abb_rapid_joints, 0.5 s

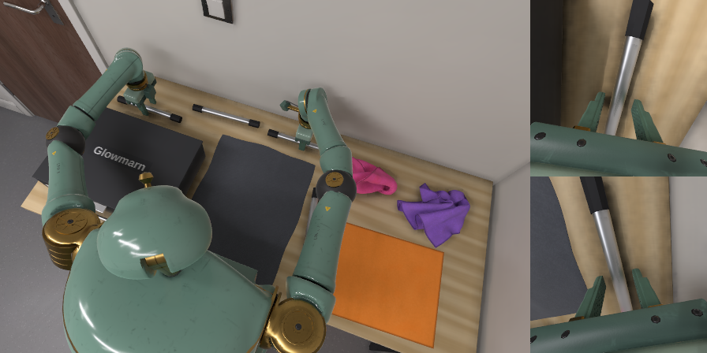R joints 101 4 -107 38 -105 93 -86, 667 -109 825, 0 -1 -100, 100 2 0, 42. L joints 77 48 -57 64 108 -116 -42, 601 431 826, 0 -1 -100, 100 -1 0, 42. Torso joints 230. Base. Camera 61 -181 1838, 39 13 -91, 36 -93 2
T_ROB_R: MoveAbsJ [100.9,4.1,-107.5,37.7,-105.2,93.0,-86.5], vmax, fine, tool0;
T_ROB_R: g_MoveTo 41.9;
T_ROB_L: MoveAbsJ [77.2,47.6,-56.6,63.6,107.5,-115.8,-41.7], vmax, fine, tool0;
T_ROB_L: g_MoveTo 41.6;
Set_torso [230.5];
Set_base [0.0,0.0,0.0];

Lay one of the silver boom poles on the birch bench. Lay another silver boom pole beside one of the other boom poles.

T_ROB_R: MoveAbsJ [100.5,4.2,-107.4,38.0,-105.4,92.4,-85.9], vmax, fine, tool0;
T_ROB_L: MoveAbsJ [76.7,47.5,-56.5,63.4,106.9,-115.1,-42.2], vmax, fine, tool0;
Set_base [0.0,0.1,0.0];
